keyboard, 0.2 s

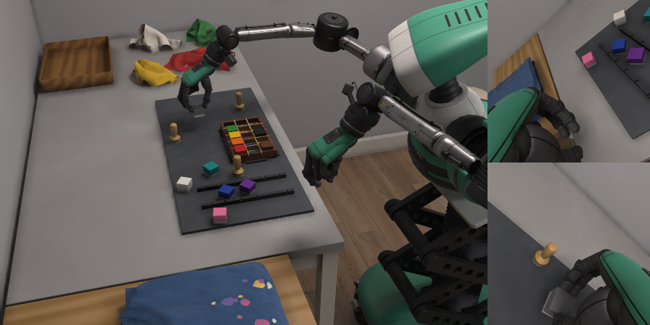R -172 832 1527, -2 100 0, -95 -2 -30, 27, tips 15 26 125, 24 68 125, 6 68 125, -9 41 58, -21 40 53. L 149 779 1065, 2 100 0, 97 -2 23, 15, tips 15 -32 125, 24 -62 126, 6 -62 125, -10 -40 66, -21 -39 59. Base. Camera 1721, -2 56 83, 100 4 0

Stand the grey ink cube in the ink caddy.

R> d37 s23 e1 x15 ring -1 1 -1 little 0 1 -2
